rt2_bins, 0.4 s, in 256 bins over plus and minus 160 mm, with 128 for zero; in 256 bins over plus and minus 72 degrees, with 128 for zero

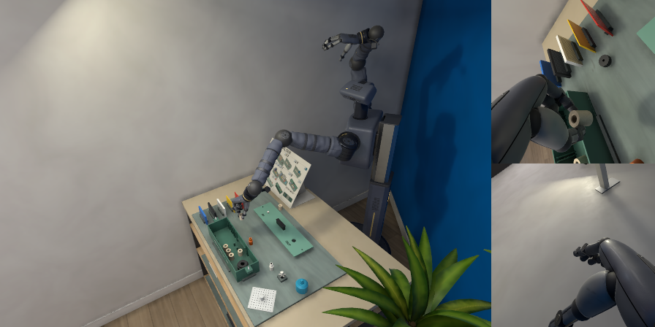R 222 8 826, 68 7 -73, 59 54 60, 96, tips 15 -12 123, 21 106 124, 4 106 125, -13 107 122, -28 104 102. L 476 668 140, 3 35 -94, -91 39 12, 9, tips 15 -30 124, 15 -64 125, 6 -45 63, -10 -42 56, -22 -42 51. Base. Camera -243 1629 1219, 47 -70 -53, -86 -51 -10

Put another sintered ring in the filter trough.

0 128 128 128 128 128 128 0 128 128 128 128 128 128 128 128 128 128 128 128 128 128 128 122 195 120 129 128 132 255 128 128 128 128 128 128 128 128 128 128 128 128 128 128 128 128 128 128
